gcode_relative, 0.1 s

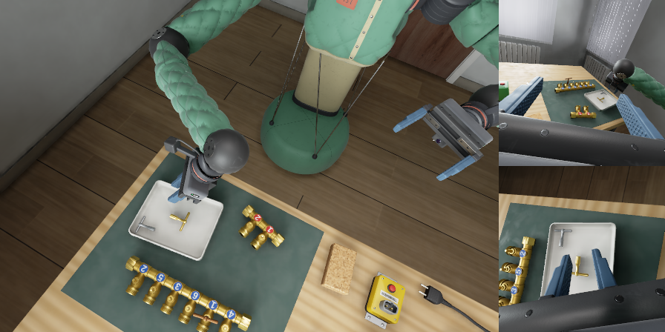R 938 -244 108, 29 -50 -82, -93 -34 -13, 30. L 730 207 313, 81 -59 -7, -59 -81 3, 110. Camera 1142 -25 767, -46 -11 -88, -38 92 8

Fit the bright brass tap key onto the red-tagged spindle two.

T1 G91 G1 X7.0 Y6.6 Z-10.5 A0.6 B1.9 C-3.4 S30.5
T2 G91 G1 X0.1 Y-0.6 Z0.0
